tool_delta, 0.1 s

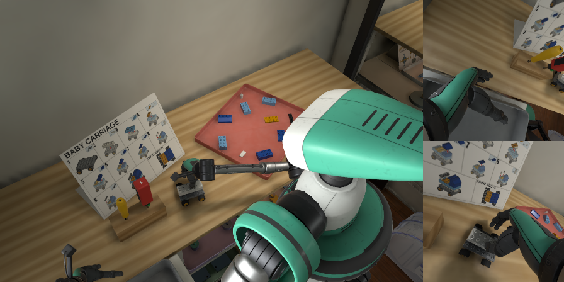R -89 1149 759, -12 99 -3, -34 -1 94, 40, tips 15 19 124, 23 74 125, 7 74 125, -10 40 62, -22 40 58. L -312 1074 388, 66 64 39, 75 -57 -34, 96, tips 15 12 123, 21 -106 124, 4 -106 125, -13 -107 122, -28 -104 102. Base. Camera 1225, 0 77 64, 100 0 0

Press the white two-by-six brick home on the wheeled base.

R500511499501500501499t500500500i500500500m500500500r500500502l500500501 L500500500t500500500i500500500m500500500 B500500500
